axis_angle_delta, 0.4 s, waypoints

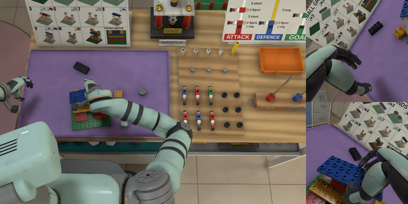R 429 22 913, -5 35 -93, 99 16 1, 27, tips 13 13 91, 13 67 92, 5 37 53. L 431 250 923, 0 0 -100, -96 29 0, 43, tips 12 -11 104, 20 -67 105, 5 -67 105. Base. Camera 19 -237 1949, 35 0 -94, 1 -100 0

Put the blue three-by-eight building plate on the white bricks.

right position: -0.1 0.1 -0.4; rotation: 0.99 0.15 0.00 2.0; gripper: 1.2; thumb: 0.0 0.5 -0.1; index: 0.1 -0.5 -0.1; middle: 0.0 0.0 0.0
left position: 0.0 0.0 0.0; gripper: 4.4; thumb: 0.0 0.0 0.0; index: -0.1 -0.1 0.0; middle: 0.0 0.0 0.0
base: 0.0 0.0 0.0
